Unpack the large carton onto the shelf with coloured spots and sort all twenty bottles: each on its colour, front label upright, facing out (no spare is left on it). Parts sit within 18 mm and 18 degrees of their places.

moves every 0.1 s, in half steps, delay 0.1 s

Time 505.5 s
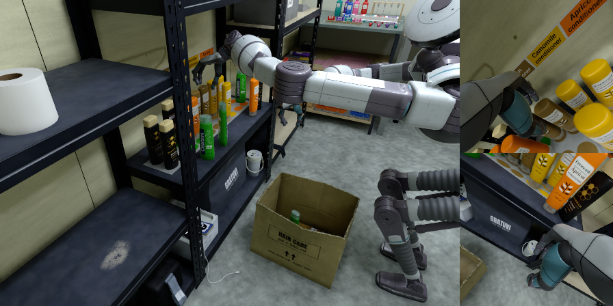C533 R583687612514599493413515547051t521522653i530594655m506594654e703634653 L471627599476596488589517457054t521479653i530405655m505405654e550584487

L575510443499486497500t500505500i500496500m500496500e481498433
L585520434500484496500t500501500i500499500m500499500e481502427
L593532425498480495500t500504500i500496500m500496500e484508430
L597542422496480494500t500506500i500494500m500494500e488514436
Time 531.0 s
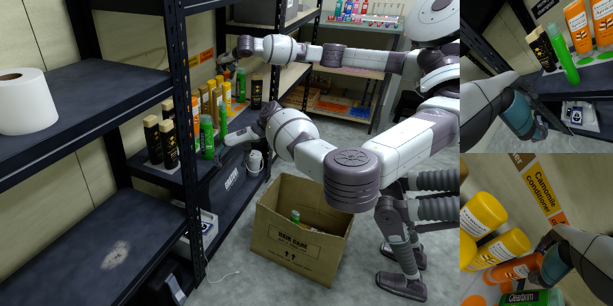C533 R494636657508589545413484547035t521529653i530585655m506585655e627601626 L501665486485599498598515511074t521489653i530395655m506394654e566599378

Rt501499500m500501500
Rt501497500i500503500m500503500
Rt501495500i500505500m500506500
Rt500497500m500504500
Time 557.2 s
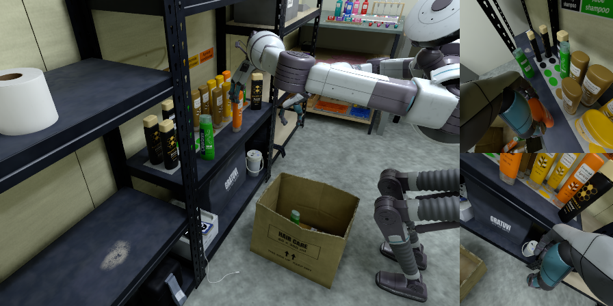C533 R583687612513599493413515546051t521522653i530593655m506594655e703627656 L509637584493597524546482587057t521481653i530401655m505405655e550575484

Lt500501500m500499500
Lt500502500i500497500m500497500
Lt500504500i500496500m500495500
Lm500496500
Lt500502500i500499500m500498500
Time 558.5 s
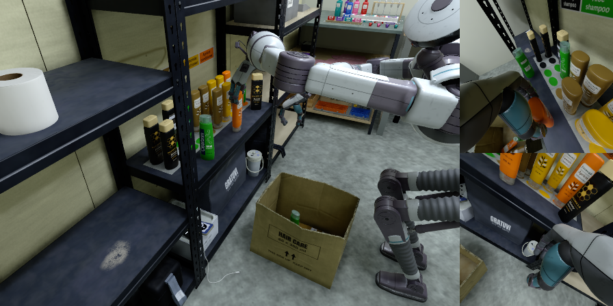C533 R583687612513599493413515546051t521522653i530593655m506594655e703627656 L509637584493597524545482587065t521484653i530399655m506400655e550575484

Le495550502
Le496548498
hold
hold
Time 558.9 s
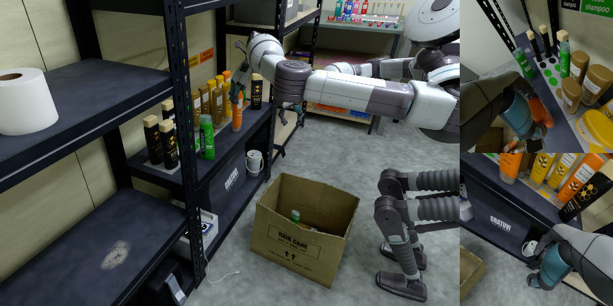C533 R583687612513599493413515546051t521522653i530593655m506594655e703627656 L509637584494597524546482587064t521484653i529400655m506400655e549583484

hold
hold
L500498500i501500500
L500480500t500503500i501497500m500497500e502480501
L502462501t500502500i501498500m500498500e504454502
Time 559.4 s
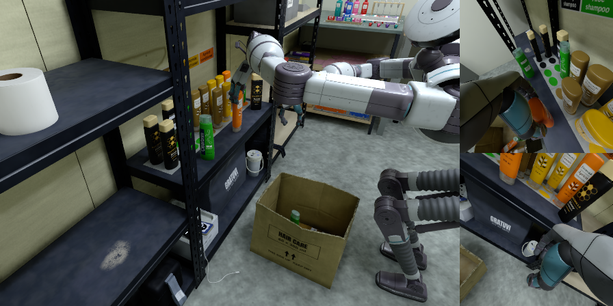C533 R583687612513599493413515546051t521522653i530593655m506594655e703627656 L509637584493597524546482587064t521484653i530400655m506400655e549584484

L501452503500502500500t500502500i500498500m500498500e506440501
L501456503498506499500t500499500i500501500m500501500e508440501
L501464507496516498500e510442498
L505472513496528498500t500498500m500502500e509446499
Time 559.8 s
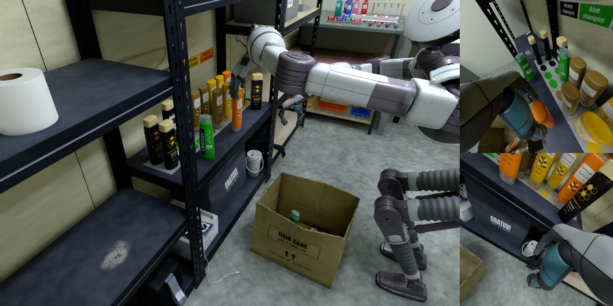C533 R583687612513599493413515546051t521522653i530593655m506594655e703627656 L509628584494597523547482586068t521486653i530398655m506398655e550574484

L507478518494538498500t500497500i500502500e507462494
L508480521494546498500t501492500i499505500m500502500e503474493
L508484527494554499500t500498500i500503500m500502500e501482492
L510484533493560501500t500494500i500504500m500503500e501484492
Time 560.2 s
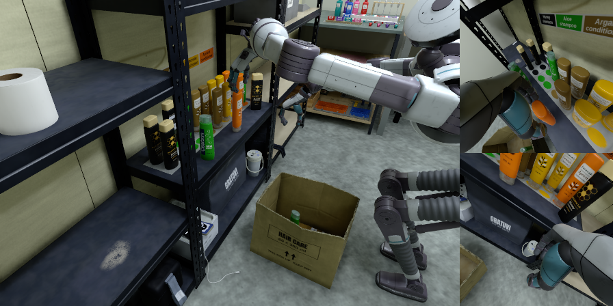C533 R583687612513599493413515546051t521522653i530593655m506594655e703627656 L511624587501598520567484573062t521482653i530401655m506400655e552565484

L515486537493562501500t499500500i500501500m500502500e501490498
L517488542493562501500t500499500i500503500m500504500e503490499
L519494547495564502500t500496500i500504500e501496503
L521498553497564503500t500499500i500501500m500501500e500500504
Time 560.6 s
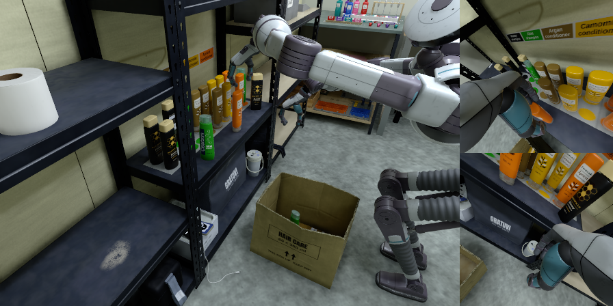C533 R583687612513599493413515546051t521522653i530593655m506594655e703627656 L514621594508599512592488538056t521479653i530404655m506403655e552562484

L523500558497564503500t500501500m500501500e501508509
L525502563498564504500t500502500i500499500e501512513
L528504571499564506500e504508515
L530508572499562506500
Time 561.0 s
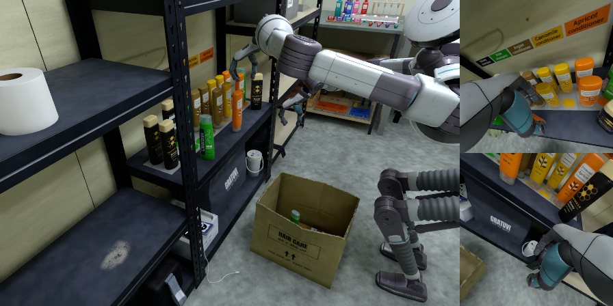C533 R583687612513599493413515546051t521522653i530593655m506594655e703627656 L518620606510599504599491493053t521479653i530405655m506405655e553563486

L532508572499562508500
L532506572500562511500
L532504568500562515500e506514527
L533502564501562518500e506510522
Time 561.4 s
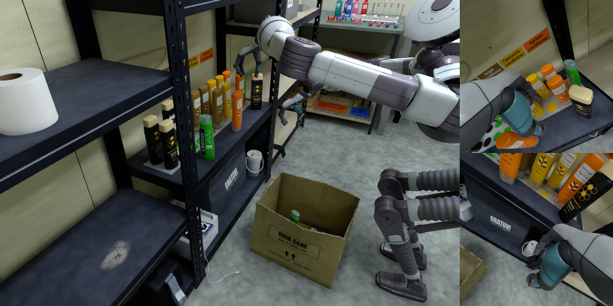C533 R583687612513599493413515546051t521522653i530593655m506594655e703627656 L524622620504600498587496451053t521479653i530405655m506405655e555566492

L533502560503560519500e504512517
L534502558505560519500e502518512
L532502557508560521500e498522504
L533504555513560521500
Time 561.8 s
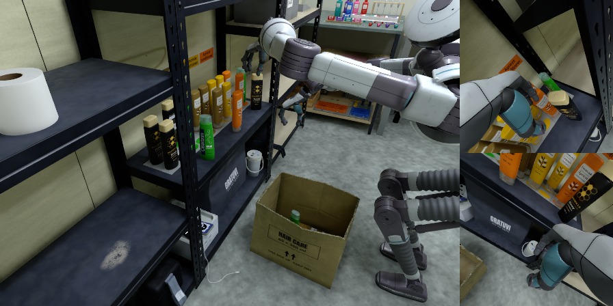C533 R583687612513599493413515546051t521522653i530593655m506594655e703627656 L530622633489599499558506418053t521479653i530405655m506405655e556568496

L529506549514552517500
L522506540515542511500
L514504528511528505500
L508504517508518501500
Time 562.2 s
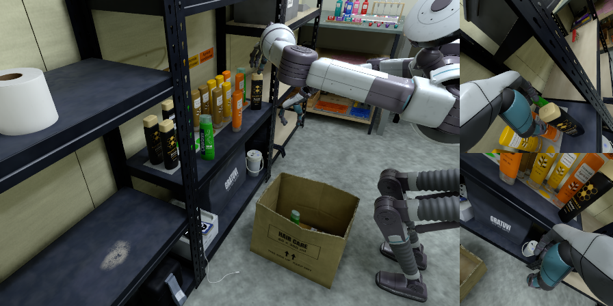C533 R583687612513599493413515546051t521522653i530593655m506594655e703627656 L536622644479597513522518404053t521479653i530405655m506405655e555575497

L505500509
hold
L502500501502500501500
hold
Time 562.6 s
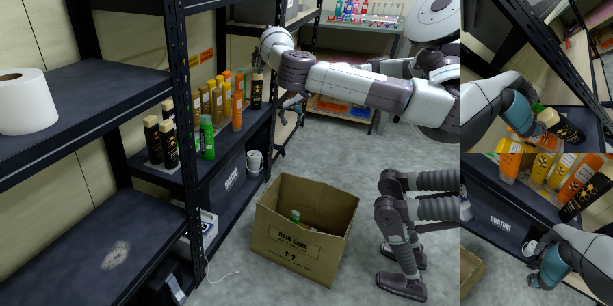C533 R583687612513599493413515546051t521522653i530593655m506594655e703627656 L537623646479596518514521403053t521479653i530405655m506405655e555577497

hold
hold
Le498520504
Le498544506
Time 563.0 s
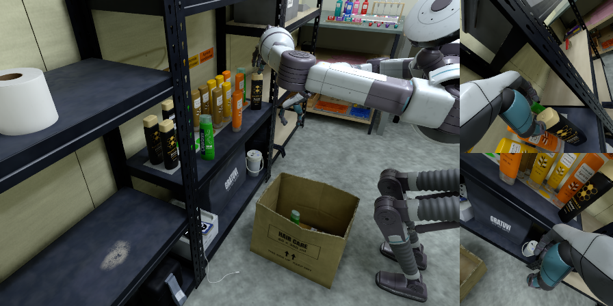C533 R583687612513599493413515546051t521522653i530593655m506594655e703627656 L537623646479596519514522403053t521479653i530405655m506405655e554578496

Le498560506
Le501564509
Le503566512
L500500500500500500500e506560511
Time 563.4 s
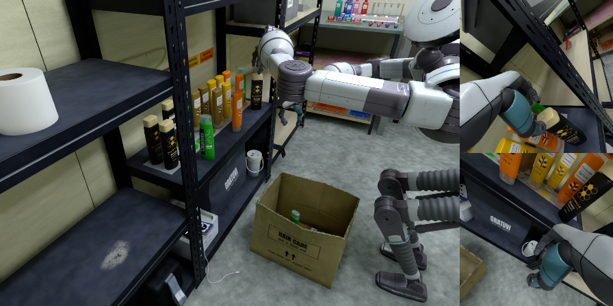C533 R583687612513599493413515546051t521522653i530593655m506594655e703627656 L537623646479596519514522403053t521479653i530405655m506405655e554588497

L498502499e508558512
Le507538509
hold
hold
